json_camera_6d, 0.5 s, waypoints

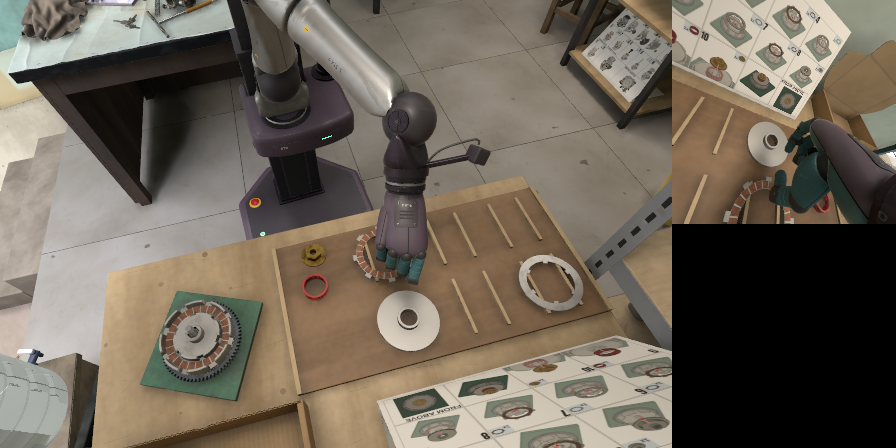R 121 65 655, 6 57 82, -8 82 -57, 15, tips 17 26 107, 17 69 108, 7 44 74, -10 40 66, -22 39 59. Camera 689, -6 -53 -84
{"arm": {"position": [0.121, 0.065, 0.655], "rotation": [0.995, 0.033, -0.091, -0.079, 0.819, -0.568], "gripper": 0.015, "thumb": [0.017, 0.026, 0.107], "index": [0.017, 0.069, 0.108], "middle": [0.007, 0.044, 0.074], "ring": [-0.010, 0.040, 0.066], "little": [-0.022, 0.039, 0.059]}}

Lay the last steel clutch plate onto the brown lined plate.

{"arm": {"position": [0.328, 0.043, 0.675], "rotation": [0.997, 0.007, -0.076, -0.047, 0.838, -0.543], "gripper": 0.015, "thumb": [0.017, 0.025, 0.107], "index": [0.017, 0.069, 0.108], "middle": [0.007, 0.044, 0.074], "ring": [-0.010, 0.040, 0.065], "little": [-0.022, 0.039, 0.059]}}
